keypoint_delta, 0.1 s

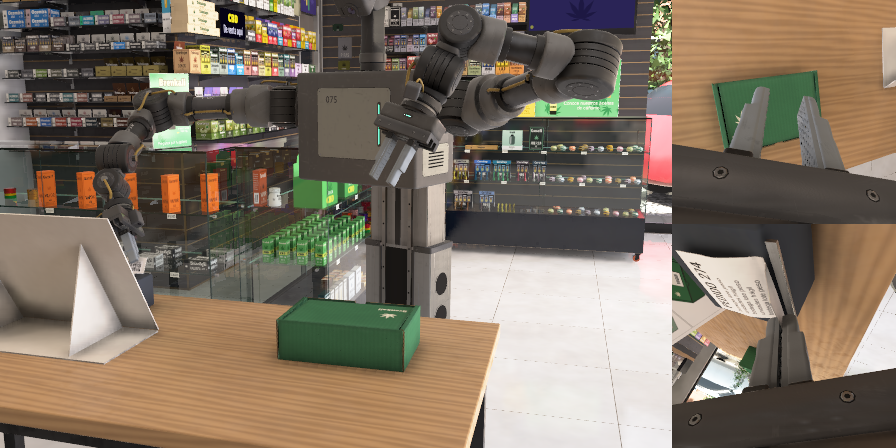R -479 389 1669, 37 74 -56, 22 51 83, 1. L 82 149 1252, -47 85 -24, -77 -27 58, 26. Base. Camera 494, 0 18 98, 100 1 0

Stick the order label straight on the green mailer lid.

R500499501503505505501500498
